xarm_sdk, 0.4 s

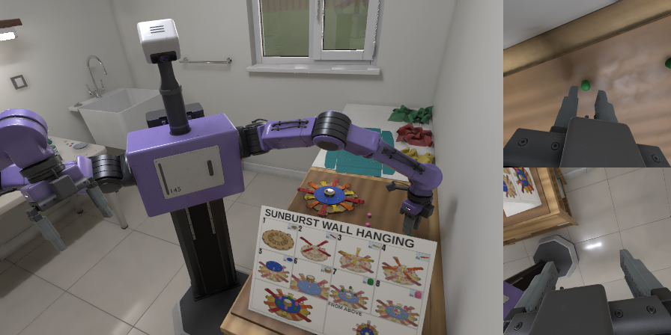R 396 -244 405, 24 20 -95, 64 -77 0, 94. L 396 654 56, -1 0 -100, 26 -97 0, 28. Base. Camera 943 -29 791, -82 23 -52, 32 94 -9
right.set_servo_cartesian([396.0, -244.3, 405.5, 180.0, -18.0, 39.9])
right.set_gripper_position(850)
left.set_servo_cartesian([396.1, 654.2, 56.1, -180.0, 0.5, 15.1])
left.set_gripper_position(249)
base.move(0.0, 0.0, 0.0)

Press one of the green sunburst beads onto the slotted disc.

right.set_servo_cartesian([395.8, -244.8, 405.4, 180.0, -18.0, 39.9])
left.set_servo_cartesian([399.5, 656.6, 51.5, -179.9, 0.1, 15.2])
